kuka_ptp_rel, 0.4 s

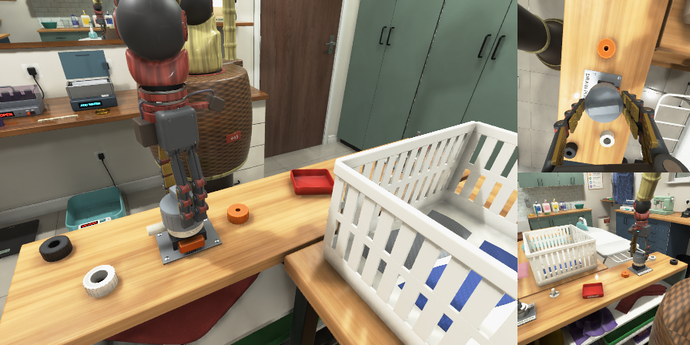R joints 38 23 33 91 -1 33 57, 467 -348 92, -1 0 -100, 100 -8 -1, 73. Torso joints 371. Camera 835 -527 391, -60 61 -52, 71 71 1

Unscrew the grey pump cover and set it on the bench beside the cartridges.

PTP_REL {A1 0.04, A2 -0.23, A3 0.11, A4 0.19, A5 -0.13, A6 -0.29, A7 -46.46}
GRIP(63.8)
